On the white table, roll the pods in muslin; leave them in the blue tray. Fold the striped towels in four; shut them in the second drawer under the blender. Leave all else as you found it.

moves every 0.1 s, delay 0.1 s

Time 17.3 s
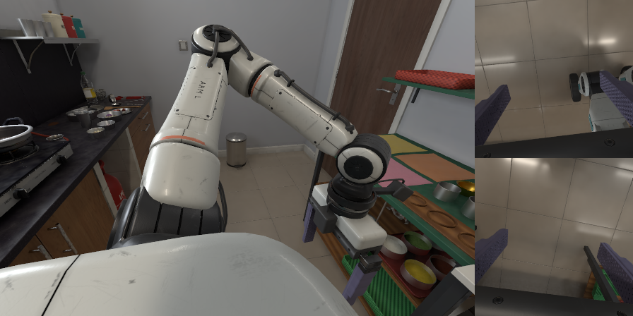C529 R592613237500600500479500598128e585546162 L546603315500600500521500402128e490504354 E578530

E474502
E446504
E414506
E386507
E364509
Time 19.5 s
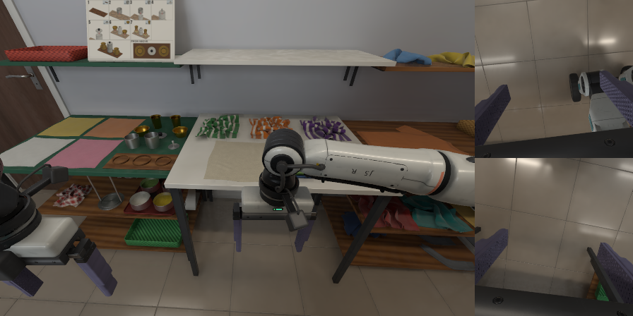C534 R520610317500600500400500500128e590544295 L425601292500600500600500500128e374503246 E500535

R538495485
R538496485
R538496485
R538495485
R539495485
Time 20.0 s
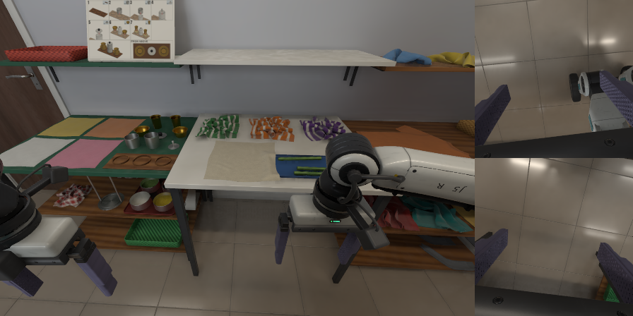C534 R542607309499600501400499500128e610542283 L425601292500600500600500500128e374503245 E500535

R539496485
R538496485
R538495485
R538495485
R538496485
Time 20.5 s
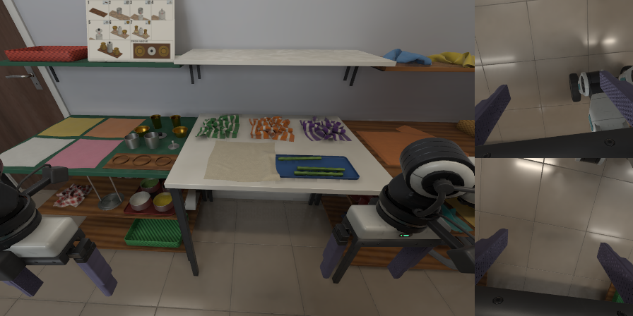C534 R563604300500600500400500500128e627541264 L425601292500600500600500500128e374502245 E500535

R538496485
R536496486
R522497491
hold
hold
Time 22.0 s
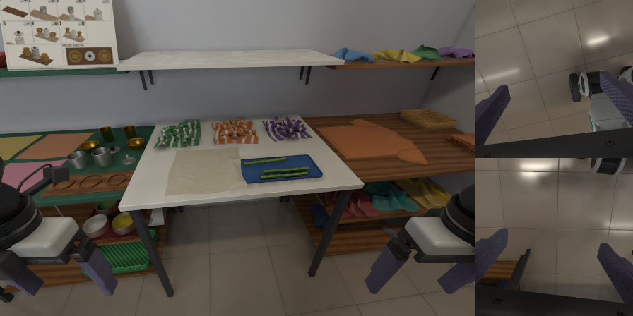C534 R580603294500600500400500500128e634540245 L425601293500600500600500500128e374502241 E500535

R501500500 B539497426
B540497426
B539497428
B537498431
B534498436
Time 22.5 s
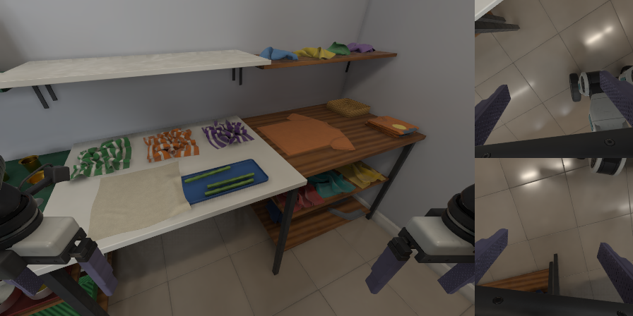C535 R580603294500600500400500500128e634540244 L425601292500600500600500500128e374502240 E500535

B530498444
B525499453
R499500500 B520499463
B514500475
B507500487
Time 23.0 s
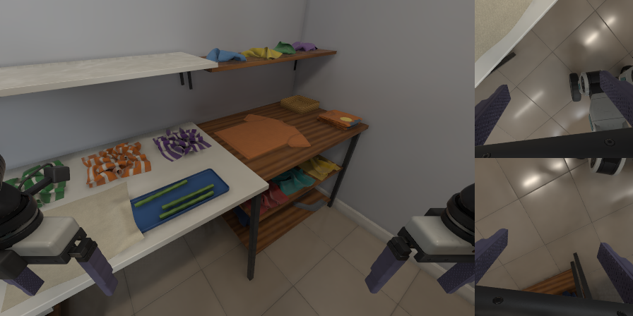C534 R580603294500600500400500500128e635540243 L425601292500600500600500500128e374502244 E500535

R499500500 L499500499 B503500500
B506500512
B513500525
L499501501 B520501537
B527501548
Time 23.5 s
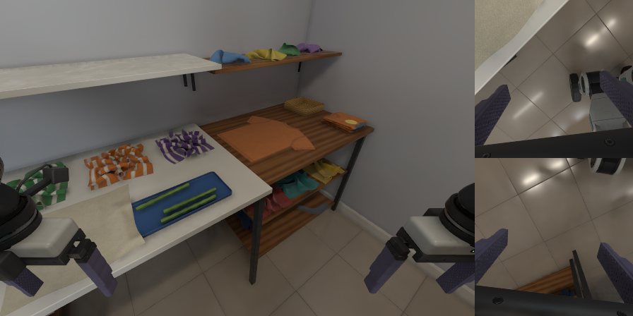C534 R579603294500600500400500500128e635540241 L425601293500600500600500500128e375502247 E500535

R499499501 L499500499 B532502557
B536502564
B539502569
B540503573
B540503574
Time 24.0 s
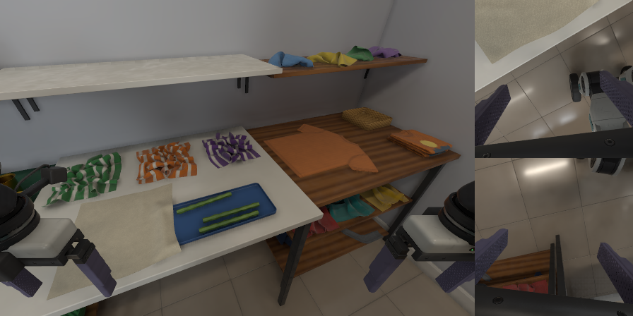C534 R579603294500600500400500500128e636540238 L424601292500600500600500500128e375503246 E500535

R499500500 B540503572
B538502569
B534502563
B530502555
B525501545
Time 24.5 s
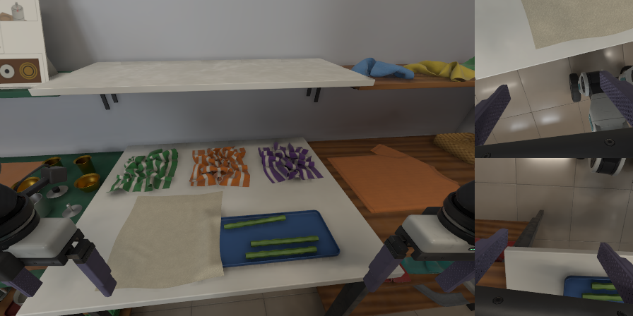C534 R579603294500600500400500500128e635540244 L424601292500600500600500500128e374503245 E500535

L500500500 B519501535
R501500499 B512501523
B505500510
R501499498 L501499500
hold
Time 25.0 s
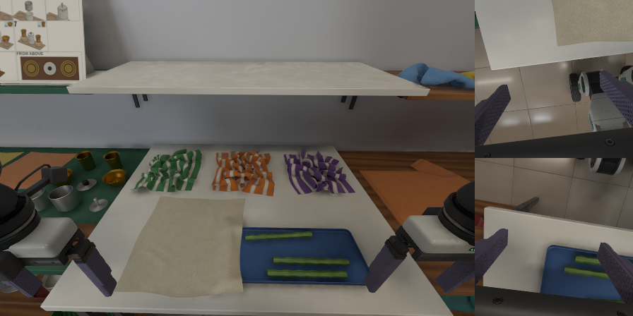C535 R579603294500600500400500500128e635540244 L425601292500600500600500500128e374503245 E500535

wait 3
L500500500
hold
hold
E500506
E500525
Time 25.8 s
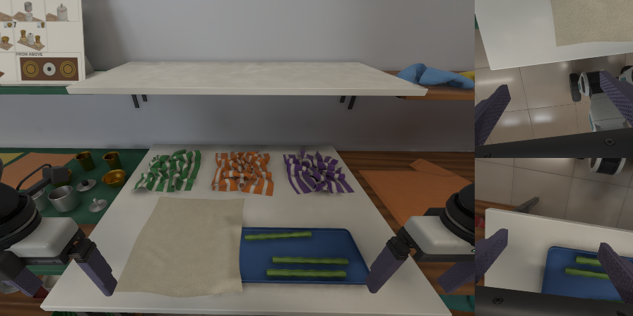C535 R579603294500600500400500500128e635540244 L425601292500600500600500500128e375502246 E500535

E500549
E500565
E500559
hold
hold
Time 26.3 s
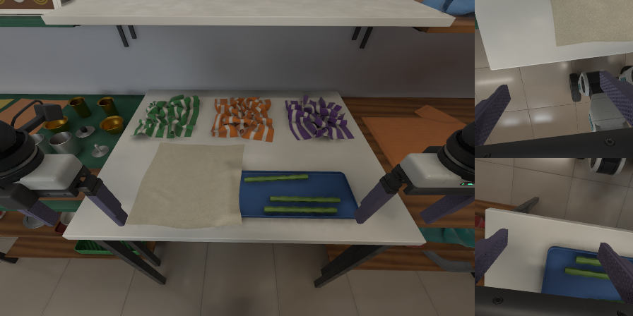C549 R580597297500600500400500500128e635535246 L425596296500600500600500500128e374497249 E500550

hold
hold
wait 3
R500498500 L500498500
R500493500e500493500 L500493500e500493500
R500485500e500484500 L500485500e500484500
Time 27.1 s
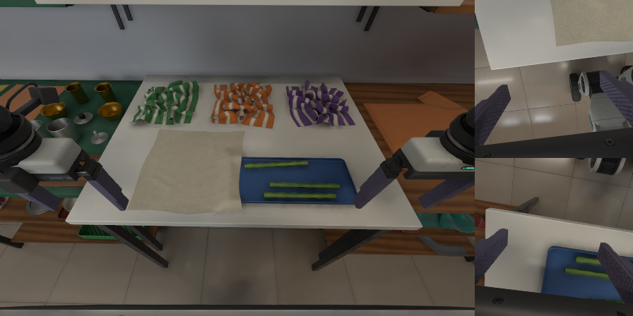C551 R580596297500600500400500500128e635534247 L425595296500600500600500500128e374497249 E500552

R500479500e500479500 L500479500e500479500
R500478500e500479500 L500477500e500479500
R500480500e500480500 L500480500e500479501
R500486500e500483500 L500487500e500483502
L500495500
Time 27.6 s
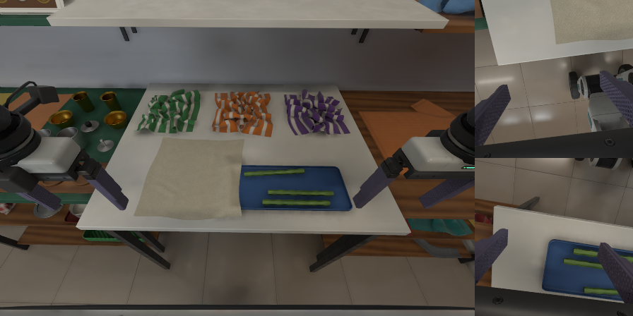C551 R580597297500600500400500500128e635535247 L425595296500600500600500500128e374498249 E500552

hold
hold
hold
hold
B500500502
B500500512
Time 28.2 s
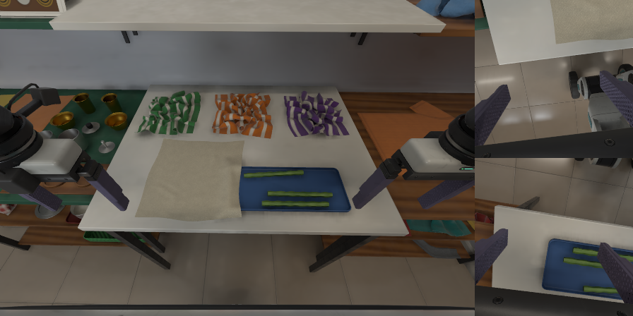C551 R580597297500600500400500500128e635534247 L425595296500600500600500500128e374497250 E500552

B500500530
L499500499 B500500546
R499499501 B500500554
R499500501 B500500552
B500500542
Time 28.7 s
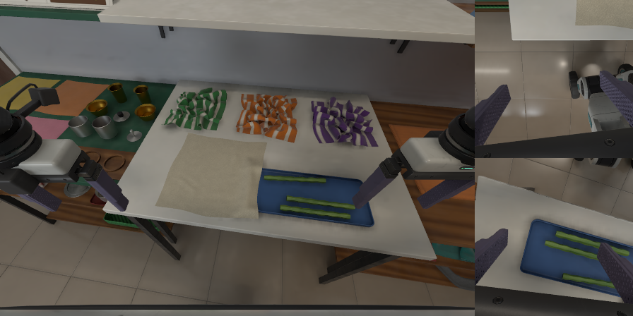C551 R579597298500600500400500500128e636534244 L425595296500600500600500500128e375497252 E500552

B500500525
R501500499 B503500510
L501500501 B515500509
R501500500 B531500519
R499501503 L499501503 B542501528
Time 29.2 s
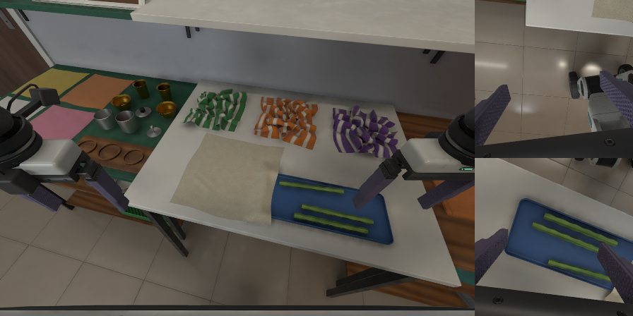C551 R579597298500600501400500500128e635534245 L425595297500600501600500500128e374497250 E500552

B544502530
B537501525
B522500515
hold
R501499497 L501499498
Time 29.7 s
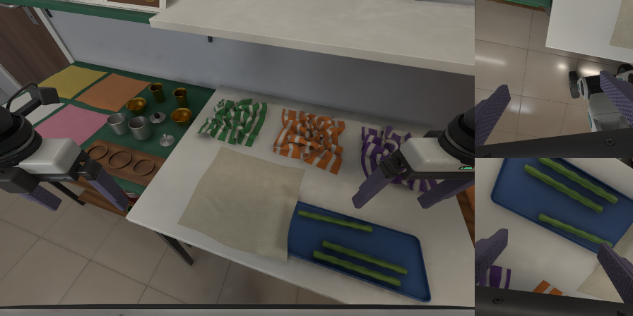C552 R579597297500600499400500500128e635534246 L425595296500600500600500500128e374497248 E500552

hold
hold
hold
hold
hold
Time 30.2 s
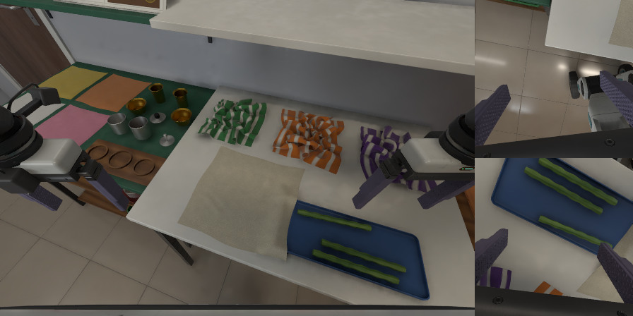C551 R580597297500600500400500500128e635534247 L425595296500600500600500500128e374497249 E500552

E497506
E487522
E477538
E475541
E483529
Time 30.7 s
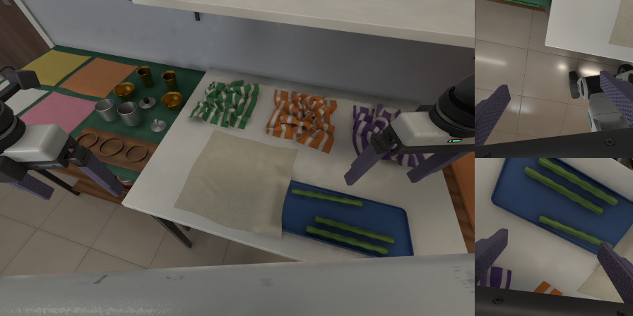C557 R575595304500600500400500494128e634533257 L421593293500600500600500506128e374495244 E497558

hold
hold
hold
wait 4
L499500501
L495500502501500500500
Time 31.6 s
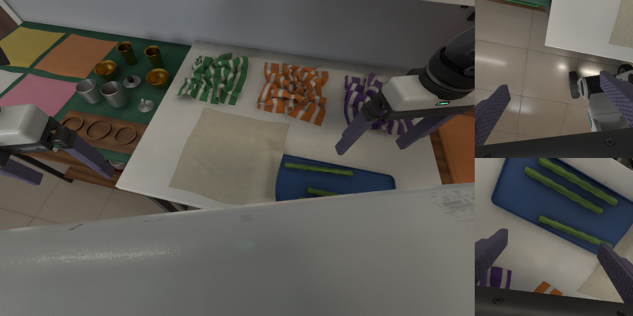C562 R572594308500600500401500490128e633531264 L419592291500600500599500510128e373494239 E494562

L491499503502499499500
L488499505502499498500
L485500506502499498500e493510486
L483501506503499498500e492512483
L481502506504500497500e491518481
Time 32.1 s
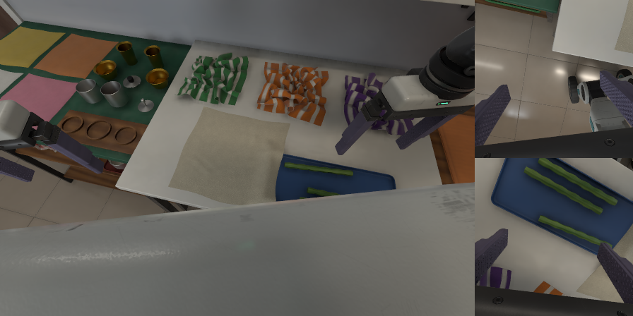C562 R572594308500600500401500490128e633531264 L412592294503600504599496512128e370498234 E494562

L481504506503501496500
L482507506503501495500
L485511506504502494500
L489514506504504494500e492537486
L495518508503507493500e493541492
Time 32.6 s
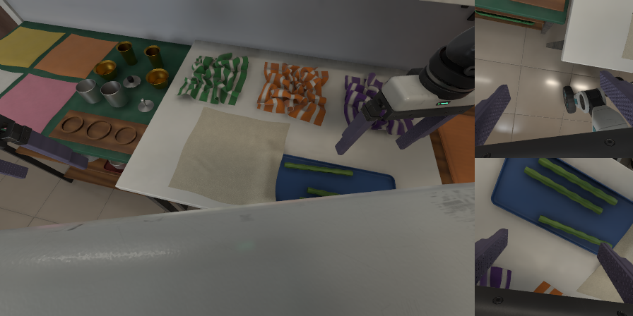C562 R572594308500600500401500490128e633531264 L403596297514598511599485508128e365512223 E494562

L502522509503509493500e495545498
L510524511503512493500e497549504
L519525513504515492500e501547510
L527525516504518493500e505546520
L534525518504521494500e508543527
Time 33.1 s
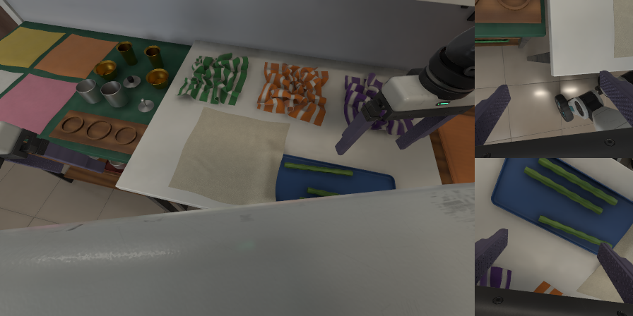C562 R572594308500600500401500490128e633531264 L410611304533594511593470480128e364543226 E494562

L541521521505523495500e511537534
L546518521505525496500e514531540
L548514521506528498500e518526545
L548511521507529500500e521519547
L547508519507530503500e523511548
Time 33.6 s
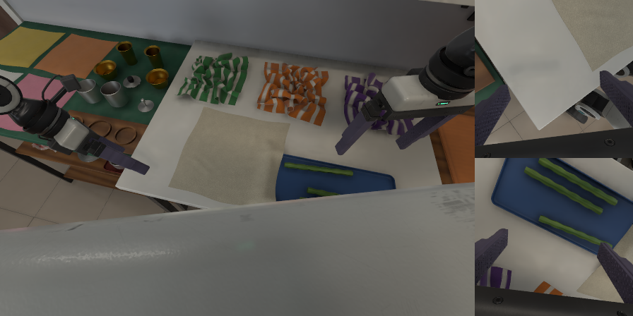C562 R572594308500600500401500490128e633531264 L433619315542591501572468438128e370558244 E494562

L543504518508530505500e524504547
L539501517508529506500e525497546
L534500516507528507500e526492543
L528498515507527509500e527487540
L523496514507525510500e525484535
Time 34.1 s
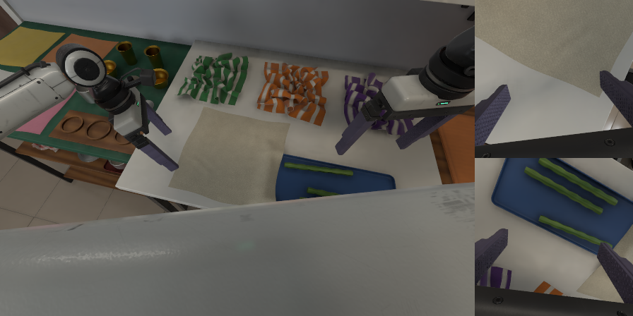C562 R572594308500600500401500490128e633532264 L455621324529595493528484405128e384559270 E494562

L517496514507522510500e524483530
L513495514506520510500e522483525
L509494513505517509500e520483521
L506494511505514508500e516485516
L504495509504511507500e514489512
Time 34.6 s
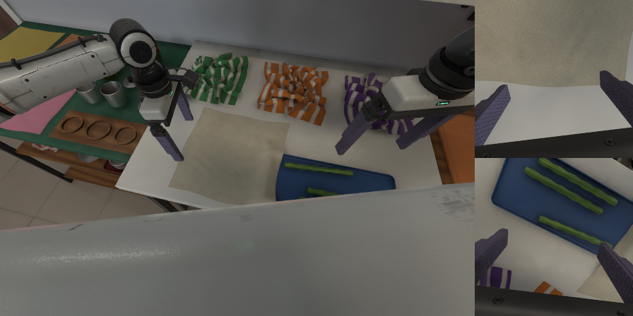C562 R572594308500600500401500490128e633531264 L463618332508600496490497401128e398550287 E494562

L503496507503508506500e511490509
L501497505502505504500
L500498502501503501500
L500500500500501500500
hold
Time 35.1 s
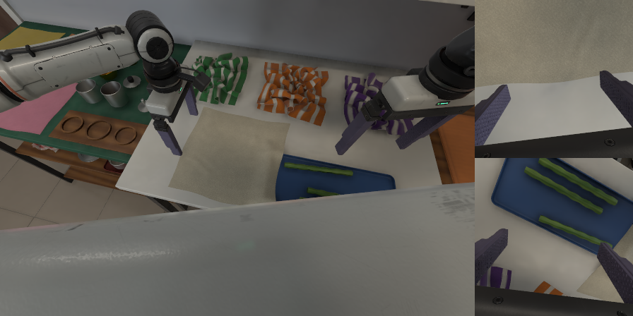C562 R572594308500600500401500490128e633531264 L464617335500600500478500402128e403545291 E494562

hold
R500502499500503500497
R500503498500506500493
R500504497500508500500
R500504497500509500489
R499505497500510500500
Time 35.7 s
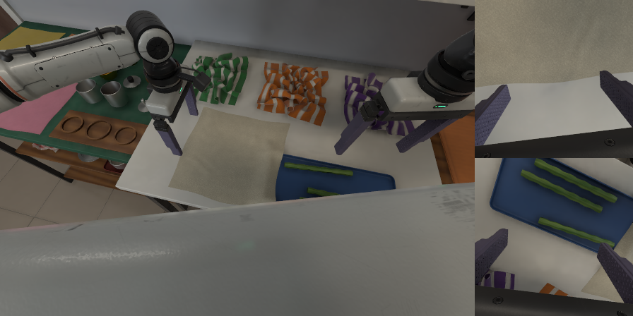C562 R572595307500600500400500498128e633532263 L464617335500600500479500402128e403545291 E494562

R499505497500510500495
R500505497500511500500
R500505496500512500494
R499506496500512500500
R499507496500513500494
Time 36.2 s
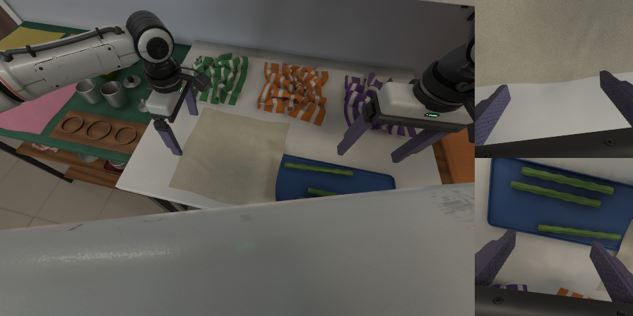C562 R572598305500600500402500519106e633532262 L464617335500600500479500402128e403545291 E494562

R500507495500514500500
R500507495500514500494
R499507495500514500500
R499507495500515500493
R499507495500516500500
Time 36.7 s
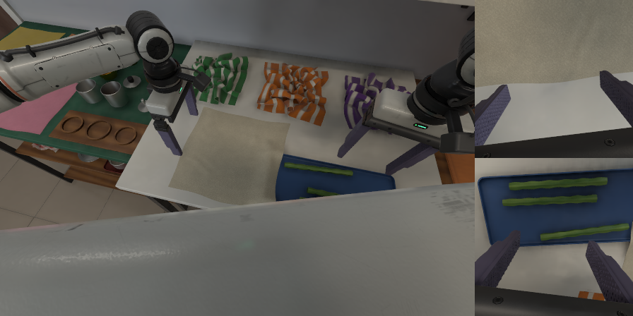C562 R572602303500600500410500544094e634533261 L464617335500600500479500402128e403545291 E494562

R500508495500516500493
R500508495500516500500
R499508495500516500494
R499508495500516500500
R500508495500516500493
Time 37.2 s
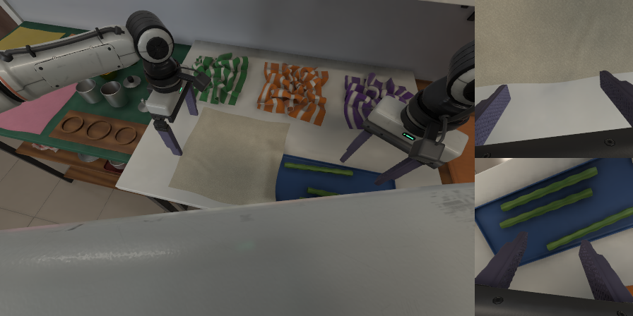C562 R571606300500600500429500570074e634534260 L464617335500600500479500402128e403545291 E494562

R500507495500516500500
R499508495500516500493
R499508495500516501500
R499507495500516501494
R500507495500516500500
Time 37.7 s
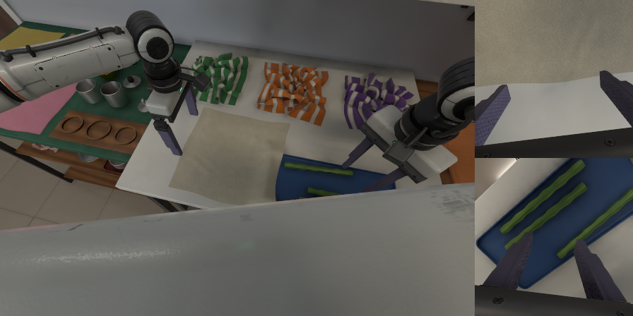C562 R571611297500600500454500589060e635534258 L464617335500600500479500402128e403545291 E494562

R499507495500515500494
R499507495500514500500 L500503500
R500507495500514500494 L500507500
R500507495500514500500 L501510500
R500507496500513500495 L501511500
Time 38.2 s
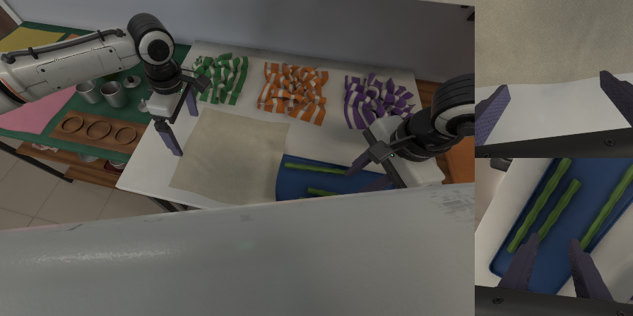C562 R571615294500600500482500598042e635535257 L464618335500600500479500402128e403546291 E494562

R500506496500513500500 L500512500
R499506496500512500496 L500513500
R499505496500511500500 L500514500
R499505497500510500496 L500514500
R500505497500510500500 L500513499
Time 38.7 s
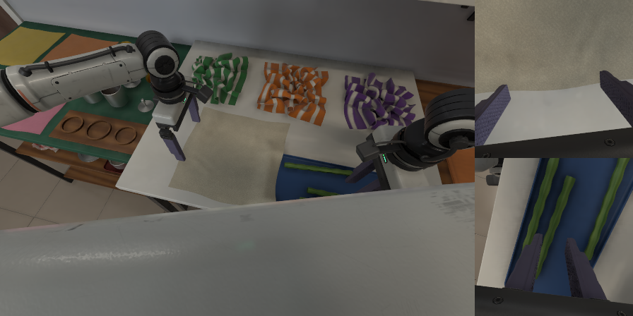C562 R570618292500600500506500600033e635536257 L464625335500600500479500402128e404550290 E494562

R500504497500509500497 L500512499
R500504497500508500500 L500509500
R500504498500507500500 L500507501
R500502499500504500500 L500504500
hold
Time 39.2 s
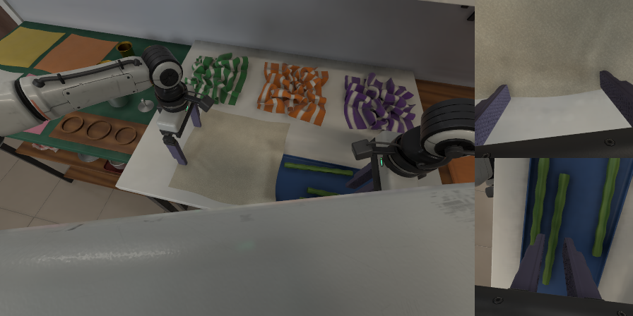C562 R570621291500600500523500597026e635536256 L464631334500600500479500402128e405552290 E494562

L500500500
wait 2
L501501500
hold
L500501500
L500501500
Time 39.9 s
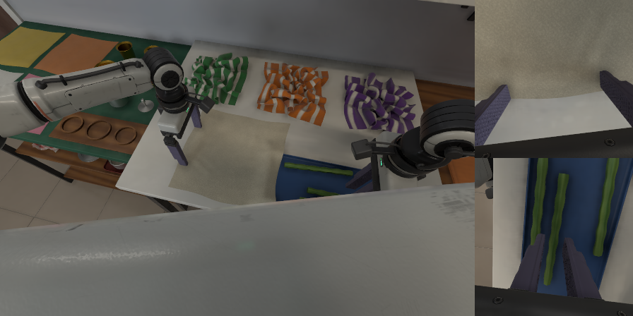C562 R570621290500600500524500597026e635536256 L464632334500600500479500402128e405553290 E494562

L500502500
L500502500
hold
L500501500
L500502500
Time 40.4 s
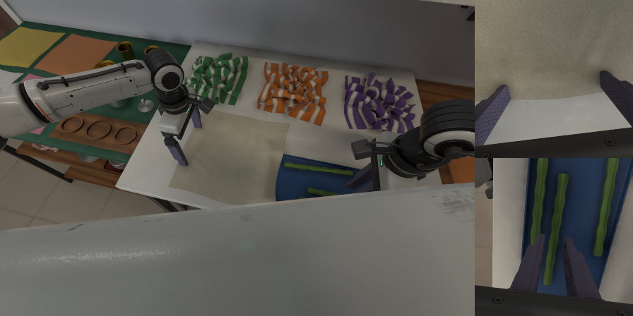C562 R570621291500600500524500597026e635536256 L464633334500600500479500402128e405553290 E494562

hold
hold
L500503500
hold
L500500500
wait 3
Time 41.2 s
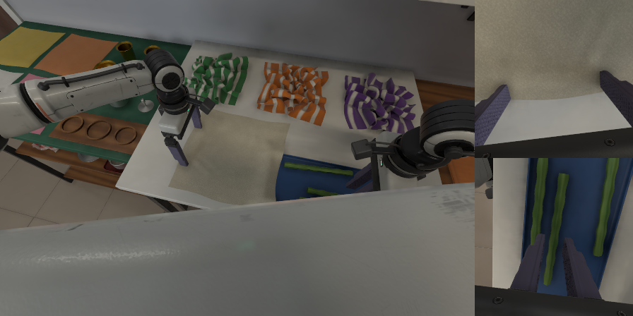C562 R570621290500600500524500597026e635536256 L464633335500600500479500402128e405553290 E494562

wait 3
L500501499
L500502499
hold
hold
L498502499
L495502499
L493502499
L492502499
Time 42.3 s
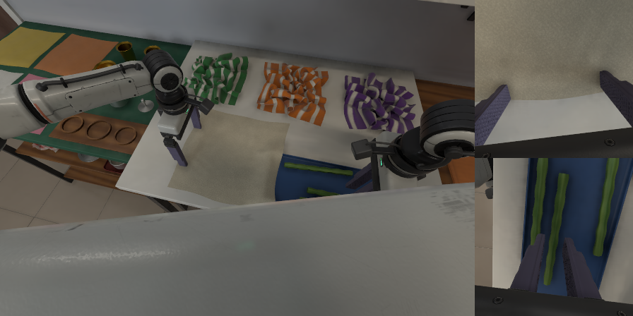C562 R570621291500600500524500597026e635536256 L463633334500600500479500402128e404553289 E494562

L491502499
L490502500
L489502500
L489502499
L489502499
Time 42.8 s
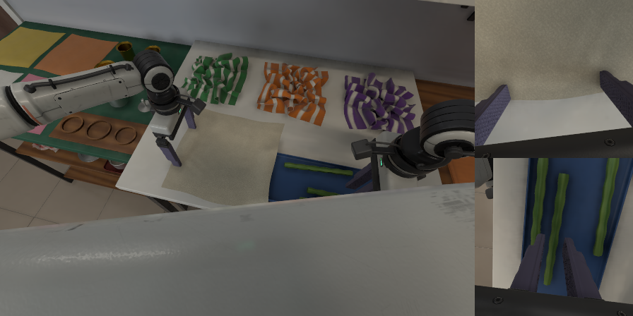C562 R570621291500600500524500597026e635536256 L459633334500600500479500402128e401553288 E494562

L490502499
L490502499
L491502499
L493502499
L494502500
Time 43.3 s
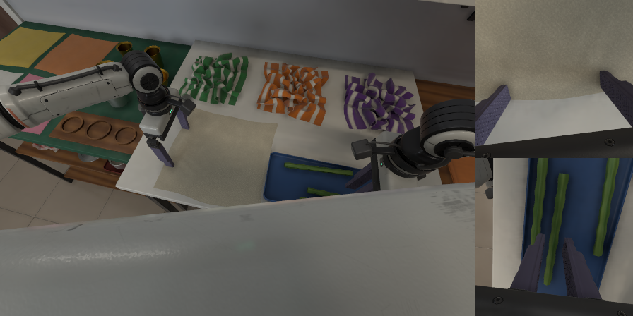C562 R570621291500600500524500597026e635536256 L454633334500600500479500402128e397553286 E494562

L496502500
hold
hold
R500504500 L499497499
R500509500 L499492499
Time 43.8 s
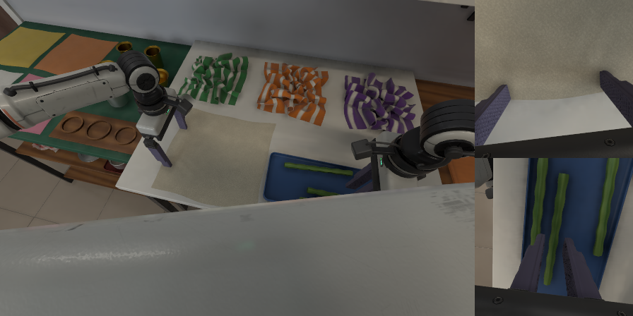C562 R570621291500600500524500597026e635536256 L452633334500600500479500402128e397553285 E494562

R500511500 L500489501
R500510500 L499489502500500500474
R500509501 L497490511
R500508500 L495491520500500500460
R500508500 L495492524500500500460
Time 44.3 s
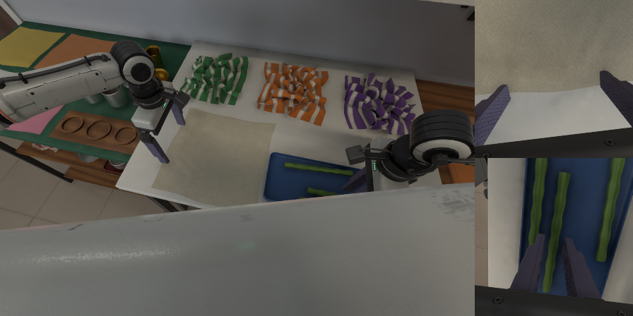C562 R570626291500600500524500597026e635538258 L451628336500600500479500402128e396550286 E494562

R500508501 L495493523500500500460
R500507500 L495494520
R500506500 L496494518
R500505500 L497494515
R500505499 L497496512500500500460
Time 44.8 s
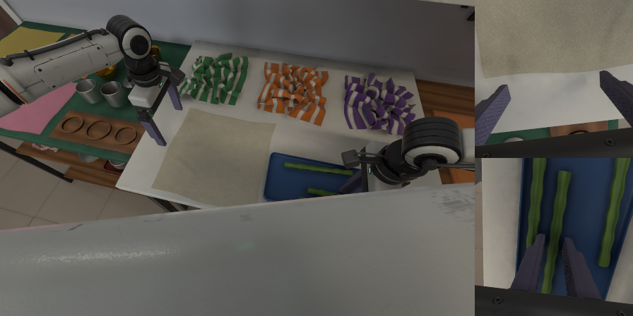C562 R570630291500600500524500597026e634539259 L449624347500600499479499402118e402548290 E494562

R500504499 L499498506500500500460
L499499502501500500462
L499500500
hold
hold
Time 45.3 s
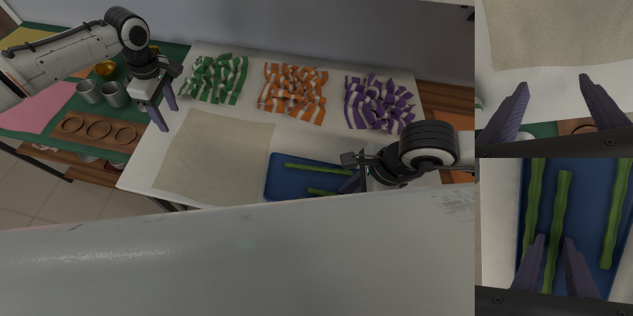C562 R570631291500600500524500597026e634539259 L448622351500600500478500402061e403548291 E494562

hold
R500500500500500500497
hold
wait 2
R499500500500500500497
hold
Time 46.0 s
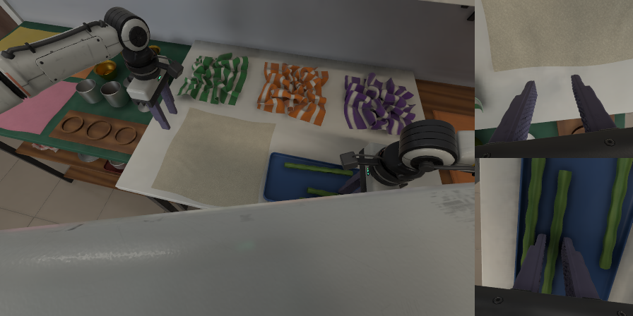C562 R570631291500600500524500597023e634539259 L448623351500600500478500402050e403548290 E494562

R500500500500500500497
hold
R500500500500500500497
hold
hold
R498491501
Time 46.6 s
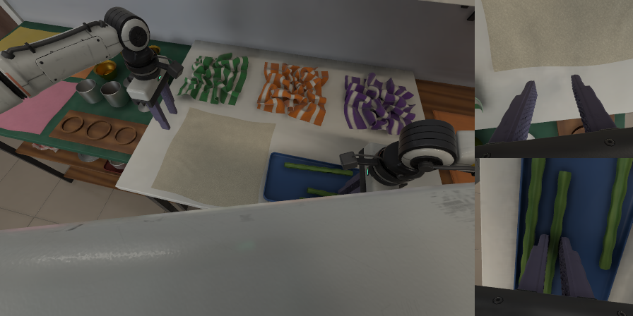C562 R570631291500600500524500597016e634539259 L448623351500600500478500402050e403548290 E494562

R495482503
R486482510
R476486516
R469490521
R466495522
